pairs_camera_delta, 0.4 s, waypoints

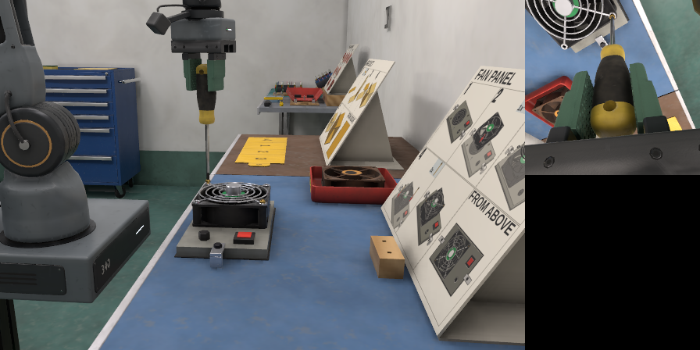R -98 -156 822, 0 97 26, -91 -10 40, 31. Base. Camera 288, 1 -97 -25

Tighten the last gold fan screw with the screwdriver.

position x=+1 y=-2 z=-1 rotation rx=+0.1 ry=+5.4 rz=+1.8 grip=-10 | base forward=+0 left=+0 turn_left=+0.0
